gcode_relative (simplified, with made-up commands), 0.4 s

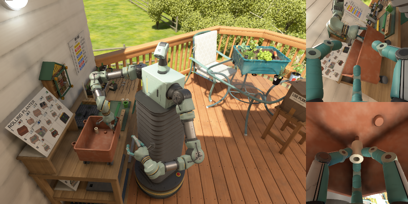R 384 -162 962, -18 1 -98, -44 -89 7, 22, tips 0 -19 146, 17 9 146, -17 9 146. L 390 156 1076, -11 -99 0, -86 10 -50, 67, tips 0 42 146, 36 -21 147, -36 -21 146. Base. Camera 779 832 1999, -50 -61 -61, -78 62 1

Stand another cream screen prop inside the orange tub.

T1 G91 G1 X-0.1 Y0.7 Z-19.2 A0.1 B-0.5 C0.0 S7.0
T2 G91 G1 X0.0 Y0.0 Z0.0 A0.0 B0.0 C0.0 S67.5
